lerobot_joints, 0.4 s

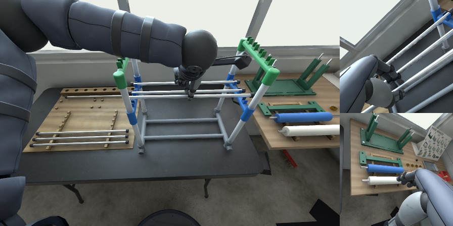R joints 101 97 -70 130 -103 96 -124, 381 -440 343, 0 0 -100, 88 -48 0, 96, tips 15 -12 123, 21 106 124, 4 106 125, -13 107 122, -28 104 102. L joints 115 14 -101 107 75 -84 99, 497 -24 291, 0 0 -100, -100 -8 0, 6, tips 15 -35 125, 24 -56 125, 5 -55 125, -10 -42 56, -22 -42 51. Torso joints 641. Base. Head 6 49. Camera 128 7 610, 66 6 -75, 10 -100 0
{"right_j1.pos": 100.8, "right_j2.pos": 97.1, "right_j3.pos": -69.6, "right_j4.pos": 129.6, "right_j5.pos": -103.2, "right_j6.pos": 96.0, "right_j7.pos": -123.6, "right_grip.pos": 100, "right_thumb_x.pos": 14.9, "right_thumb_y.pos": -12.0, "right_thumb_z.pos": 123.1, "right_index_x.pos": 21.1, "right_index_y.pos": 105.6, "right_index_z.pos": 124.2, "right_middle_x.pos": 4.0, "right_middle_y.pos": 106.3, "right_middle_z.pos": 125.3, "right_ring_x.pos": -12.5, "right_ring_y.pos": 106.7, "right_ring_z.pos": 121.6, "right_little_x.pos": -28.1, "right_little_y.pos": 104.4, "right_little_z.pos": 102.2, "left_j1.pos": 115.1, "left_j2.pos": 14.4, "left_j3.pos": -100.7, "left_j4.pos": 107.4, "left_j5.pos": 75.1, "left_j6.pos": -83.7, "left_j7.pos": 99.0, "left_grip.pos": 6, "left_thumb_x.pos": 15.5, "left_thumb_y.pos": -34.7, "left_thumb_z.pos": 124.5, "left_index_x.pos": 23.6, "left_index_y.pos": -56.0, "left_index_z.pos": 125.0, "left_middle_x.pos": 5.5, "left_middle_y.pos": -55.3, "left_middle_z.pos": 125.0, "left_ring_x.pos": -10.5, "left_ring_y.pos": -42.2, "left_ring_z.pos": 56.0, "left_little_x.pos": -22.0, "left_little_y.pos": -41.9, "left_little_z.pos": 50.8, "t1.pos": 641.3, "forward.pos": 0.0, "left.pos": 0.0, "turn_left.pos": 0.0, "pan.pos": 5.6, "tilt.pos": 48.8}

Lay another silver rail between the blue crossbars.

{"right_j1.pos": 100.8, "right_j2.pos": 97.1, "right_j3.pos": -69.6, "right_j4.pos": 129.6, "right_j5.pos": -103.2, "right_j6.pos": 95.9, "right_j7.pos": -123.6, "right_grip.pos": 100, "right_thumb_x.pos": 14.9, "right_thumb_y.pos": -12.0, "right_thumb_z.pos": 123.1, "right_index_x.pos": 21.1, "right_index_y.pos": 105.6, "right_index_z.pos": 124.3, "right_middle_x.pos": 3.9, "right_middle_y.pos": 106.3, "right_middle_z.pos": 125.3, "right_ring_x.pos": -12.6, "right_ring_y.pos": 106.7, "right_ring_z.pos": 121.6, "right_little_x.pos": -28.2, "right_little_y.pos": 104.3, "right_little_z.pos": 102.2, "left_j1.pos": 114.9, "left_j2.pos": 14.1, "left_j3.pos": -100.9, "left_j4.pos": 107.3, "left_j5.pos": 74.9, "left_j6.pos": -83.9, "left_j7.pos": 99.7, "left_grip.pos": 0, "left_thumb_x.pos": 17.3, "left_thumb_y.pos": -53.8, "left_thumb_z.pos": 117.7, "left_index_x.pos": 22.1, "left_index_y.pos": -48.4, "left_index_z.pos": 122.2, "left_middle_x.pos": 5.5, "left_middle_y.pos": -46.3, "left_middle_z.pos": 120.3, "left_ring_x.pos": -10.7, "left_ring_y.pos": -42.4, "left_ring_z.pos": 55.8, "left_little_x.pos": -21.6, "left_little_y.pos": -41.9, "left_little_z.pos": 50.6, "t1.pos": 641.3, "forward.pos": 0.0, "left.pos": 0.0, "turn_left.pos": 0.0, "pan.pos": 5.7, "tilt.pos": 48.7}
